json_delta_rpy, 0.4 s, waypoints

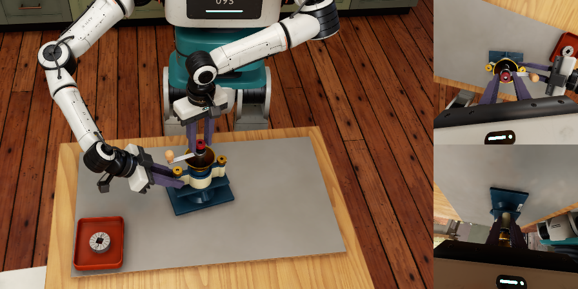R 464 -134 105, -22 72 -66, -96 -30 0, 22. L 445 -70 236, 0 0 -100, 49 -87 0, 36. Base. Camera 1342 -95 1254, -66 5 -75, 4 100 3

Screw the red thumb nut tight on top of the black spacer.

{"right": {"position": {"x": 0.4, "y": -0.3, "z": 0.4}, "rotation": {"roll": 0.0, "pitch": 0.0, "yaw": -0.2}, "grip": 0.00}, "left": {"position": {"x": 0.2, "y": -0.1, "z": 0.2}, "rotation": {"roll": -0.1, "pitch": 0.0, "yaw": 49.7}}}
